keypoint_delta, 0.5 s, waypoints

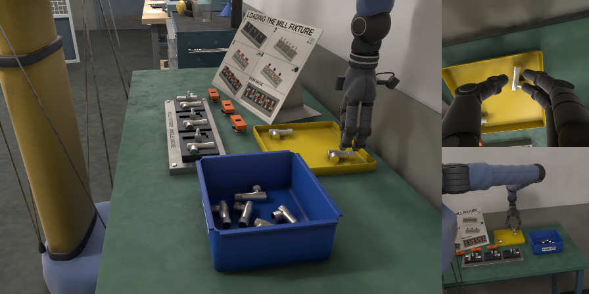R 308 397 783, -1 100 1, -8 1 -100, 27, tips 0 -25 177, 15 24 178, -15 24 178. Base. Camera 456, 0 47 88, 100 0 0

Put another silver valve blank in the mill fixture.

R506508497501501495500501504t500501500i500500500m500499500 B500500500
